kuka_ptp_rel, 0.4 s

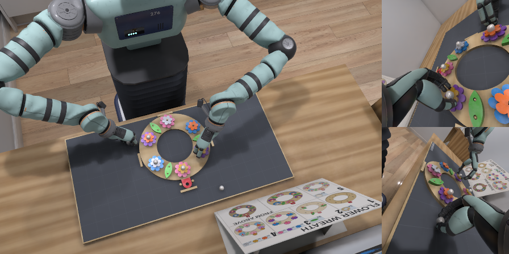R joints 83 74 -105 129 50 -28 45, 385 -158 29, 0 0 -100, 51 86 0, 9, tips 13 28 104, 20 50 106, 5 49 105. L joints 66 54 -67 110 70 -60 47, 494 85 56, 0 0 -100, -71 71 0, 26, tips 12 -20 105, 20 -58 105, 5 -59 105. Torso joints 228. Base. Camera 848 -120 1128, -38 17 -91, 30 95 5

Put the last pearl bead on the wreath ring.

R: PTP_REL {A1 8.01, A2 1.27, A3 -0.87, A4 4.62, A5 7.17, A6 -3.48, A7 1.44}
R: GRIP(0.0)
L: PTP_REL {A1 3.82, A2 0.53, A3 0.91, A4 -3.71, A5 6.89, A6 -0.22, A7 -4.62}
L: GRIP(26.4)
